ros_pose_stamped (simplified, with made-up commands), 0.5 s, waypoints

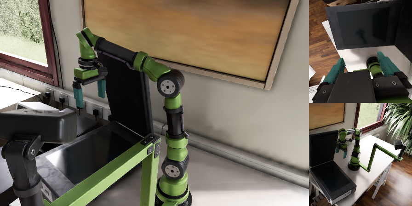R 332 93 403, 0 0 -100, 0 -100 0, 94. Camera -279 596 790, 49 -74 -45, -82 -58 7
pose: {position: {x: 0.3320, y: 0.0933, z: 0.4032}, orientation: {x: 1.000, y: 0.000, z: 0.000, w: 0.000}}
gripper: {position: 0.0940}

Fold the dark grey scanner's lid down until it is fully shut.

pose: {position: {x: 0.3276, y: 0.0756, z: 0.4317}, orientation: {x: 0.999, y: -0.008, z: 0.040, w: 0.001}}
gripper: {position: 0.0498}
